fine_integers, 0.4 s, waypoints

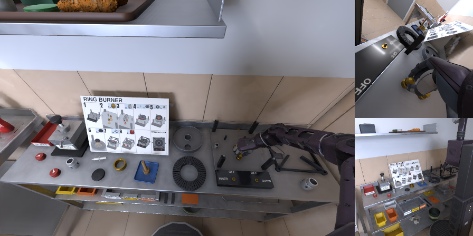R 469 -286 54, 0 0 -100, 5 100 0, 11, tips 12 26 104, 20 51 105, 5 49 104, -8 33 50, -18 33 46. Base. Camera 131 1 677, 67 4 -74, 5 -100 0
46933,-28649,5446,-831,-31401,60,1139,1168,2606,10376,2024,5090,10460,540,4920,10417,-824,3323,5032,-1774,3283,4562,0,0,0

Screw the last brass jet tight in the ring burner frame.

46910,-28445,5487,-15237,-27452,-42,0,1472,4210,9873,1875,4398,10195,522,4363,10156,-829,3330,4918,-1775,3384,4378,-8,-10,0
